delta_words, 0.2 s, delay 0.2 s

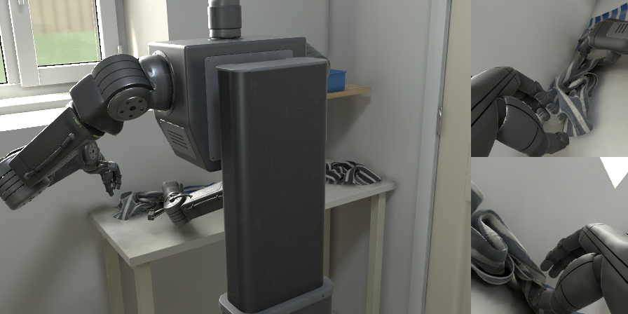R -239 585 1527, -19 61 76, -15 -79 60, 22, tips 13 22 104, 17 57 105, 4 57 105, -10 57 102, -23 59 92. L -369 498 1382, 5 98 20, -21 21 -95, 22, tips 13 -22 105, 18 -57 105, 4 -57 105, -11 -57 102, -24 -59 92. Base. Camera 1420, -1 29 96, 100 3 0

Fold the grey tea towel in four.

R left 1 down 1 away 4 close 3t500501500i500499500m500499500r500499500l500499500 L right 0t500500500i500500500m500500500r500500500l500500500 B500500500
